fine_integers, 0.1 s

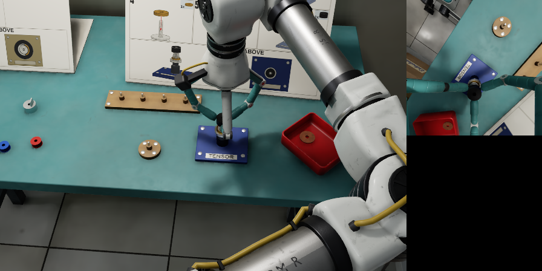R 524 -391 927, 0 0 -100, 100 0 0, 26, tips 0 -19 167, 17 10 168, -17 10 167. Base. Camera -38 -342 1622, 62 -1 -78, -4 -100 -1
52401,-39102,92720,-22168,-22229,-25,2596,0,-1889,16742,1739,966,16752,-1671,978,16744,0,0,0

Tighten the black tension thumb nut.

52332,-39150,92757,-20177,-24024,-9,1825,0,-1543,16742,1282,764,16746,-1277,724,16744,1,-1,0
